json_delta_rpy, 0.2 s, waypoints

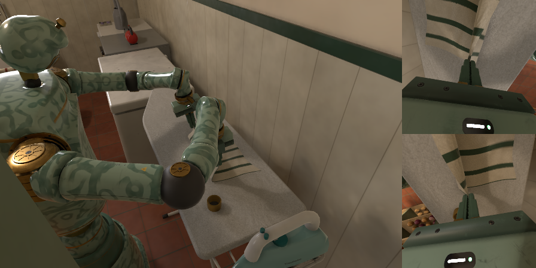R 528 -171 971, 10 -1 -100, 99 -4 10, 2. L 533 77 971, 17 -1 -99, -98 5 -17, 2. Camera 260 -738 1561, 28 75 -60, 92 -39 -5

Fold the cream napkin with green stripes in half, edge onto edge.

{"right": {"position": {"x": 54.0, "y": -2.6, "z": -2.7}, "rotation": {"roll": 0.0, "pitch": -3.1, "yaw": 0.0}, "grip": 0.00}, "left": {"position": {"x": 53.5, "y": -2.6, "z": -1.9}, "rotation": {"roll": -0.4, "pitch": -5.7, "yaw": 0.0}, "grip": 0.00}}
